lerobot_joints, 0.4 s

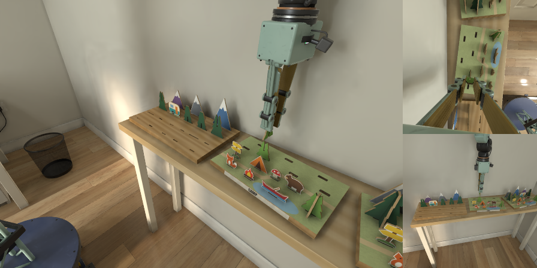R joints -18 64 75 0 41 54, 928 293 913, -1 0 -100, -59 -81 0, 24. Torso joints 307. Camera 844 -232 1184, -18 82 -54, 98 21 0
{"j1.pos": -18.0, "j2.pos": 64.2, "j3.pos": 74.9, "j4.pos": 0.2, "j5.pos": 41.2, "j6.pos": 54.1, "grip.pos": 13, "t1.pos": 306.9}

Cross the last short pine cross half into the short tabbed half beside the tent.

{"j1.pos": -18.1, "j2.pos": 64.4, "j3.pos": 75.6, "j4.pos": -0.1, "j5.pos": 39.7, "j6.pos": 54.5, "grip.pos": 0, "t1.pos": 307.0}
